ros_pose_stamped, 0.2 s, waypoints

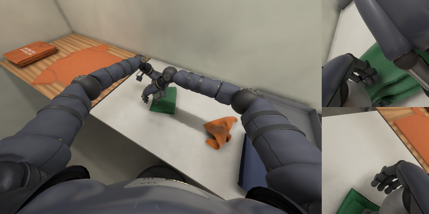R 521 104 54, 0 -3 -100, 7 100 -4, 43, tips 15 18 124, 21 76 125, 4 76 126, -13 77 122, -28 78 110. L 657 72 35, 11 -1 -99, 7 100 0, 37, tips 15 -21 124, 21 -73 126, 4 -73 126, -13 -73 122, -28 -75 109. Base. Head 6 54. Camera 123 7 564, 58 6 -81, 10 -100 0
right_pose: {position: {x: 0.5207, y: 0.1036, z: 0.0536}, orientation: {x: -0.034, y: -0.999, z: 0.018, w: 0.002}}
right_gripper: {position: 0.0435}
right_thumb: {thumb_x: 0.0149, thumb_y: 0.0177, thumb_z: 0.1241}
right_index: {index_x: 0.0212, index_y: 0.0761, index_z: 0.1253}
right_middle: {middle_x: 0.0039, middle_y: 0.0763, middle_z: 0.1256}
right_ring: {ring_x: -0.0128, ring_y: 0.0770, ring_z: 0.1216}
right_little: {little_x: -0.0277, little_y: 0.0785, little_z: 0.1096}
left_pose: {position: {x: 0.6572, y: 0.0723, z: 0.0350}, orientation: {x: 0.032, y: 0.998, z: -0.003, w: 0.054}}
left_gripper: {position: 0.0367}
left_thumb: {thumb_x: 0.0146, thumb_y: -0.0211, thumb_z: 0.1243}
left_index: {index_x: 0.0211, index_y: -0.0728, index_z: 0.1257}
left_middle: {middle_x: 0.0040, middle_y: -0.0728, middle_z: 0.1255}
left_ring: {ring_x: -0.0128, ring_y: -0.0732, ring_z: 0.1219}
left_little: {little_x: -0.0280, little_y: -0.0748, little_z: 0.1094}
base: {forward: 0.0000, left: 0.0000, turn_left: 0.000}
head: {pan: 0.099, tilt: 0.948}

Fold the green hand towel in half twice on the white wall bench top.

right_pose: {position: {x: 0.5208, y: 0.1036, z: 0.0535}, orientation: {x: -0.034, y: -0.999, z: 0.018, w: 0.002}}
right_gripper: {position: 0.0437}
right_thumb: {thumb_x: 0.0150, thumb_y: 0.0175, thumb_z: 0.1241}
right_index: {index_x: 0.0212, index_y: 0.0762, index_z: 0.1253}
right_ring: {ring_x: -0.0128, ring_y: 0.0771, ring_z: 0.1216}
right_little: {little_x: -0.0276, little_y: 0.0787, little_z: 0.1096}
left_pose: {position: {x: 0.6580, y: 0.0752, z: 0.0348}, orientation: {x: 0.032, y: 0.998, z: -0.012, w: 0.051}}
left_gripper: {position: 0.0428}
left_thumb: {thumb_x: 0.0146, thumb_y: -0.0171, thumb_z: 0.1243}
left_index: {index_x: 0.0211, index_y: -0.0768, index_z: 0.1257}
left_middle: {middle_x: 0.0040, middle_y: -0.0768, middle_z: 0.1255}
left_ring: {ring_x: -0.0128, ring_y: -0.0772, ring_z: 0.1219}
left_little: {little_x: -0.0280, little_y: -0.0798, little_z: 0.1094}
